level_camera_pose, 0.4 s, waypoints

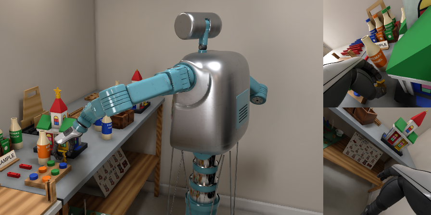R 211 664 1837, 8 100 -5, -86 9 51, 96, tips 15 -12 123, 21 106 124, 4 106 125. L -387 625 1224, -11 98 18, 84 0 54, 24, tips 15 -27 124, 21 -66 126, 4 -66 125. Base. Camera 664, 1 31 95, 100 -4 0
R553666709508600495414509551096t500500500i500500500m500500500 L403656556489598518584500554024t500500500i500500500m500500500 B500500500

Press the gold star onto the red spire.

L403656556489598518584500554006t500491500i500512500m500510500
